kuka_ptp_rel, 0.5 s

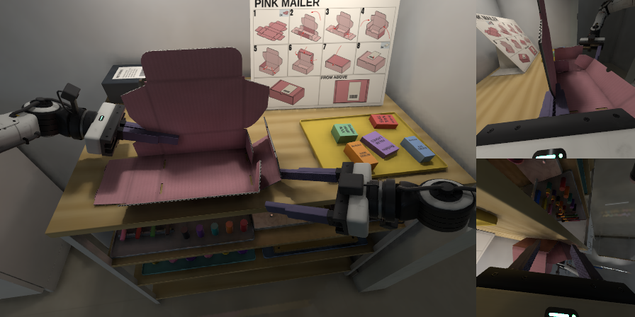R joints 75 82 -110 132 -29 2 -89, 401 -133 26, 49 77 -40, -85 52 -2, 78. L joints 79 39 -100 59 -11 67 -101, 563 88 55, -3 -95 -30, -100 2 4, 3. Torso joints 256. Head -8 48. Camera 147 -11 424, 66 -9 -74, -14 -99 0

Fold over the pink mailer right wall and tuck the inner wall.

R: PTP_REL {A1 -29.23, A2 -3.66, A3 29.83, A4 -0.78, A5 -18.05, A6 -4.03, A7 9.13}
L: GRIP(0.0)
